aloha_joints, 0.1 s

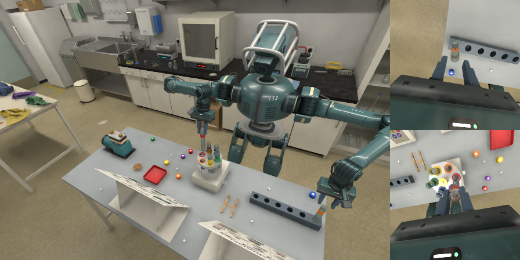R joints 113 58 -87 126 -77 97 -112, 371 -212 329, 18 0 -98, 1 -100 0, 23. L joints 115 72 -121 107 -85 81 -148, 418 376 183, 0 0 -100, -1 -100 0, 36. Torso joints 383. Base. Camera 1017 163 943, -66 -42 -63, -49 87 -8
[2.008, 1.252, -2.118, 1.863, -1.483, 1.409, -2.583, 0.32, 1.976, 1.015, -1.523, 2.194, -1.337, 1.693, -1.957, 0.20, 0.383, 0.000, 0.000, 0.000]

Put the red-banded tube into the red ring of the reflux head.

[2.008, 1.252, -2.118, 1.863, -1.484, 1.409, -2.582, 0.32, 1.966, 1.017, -1.529, 2.201, -1.350, 1.685, -1.946, 0.13, 0.383, 0.000, 0.000, 0.000]
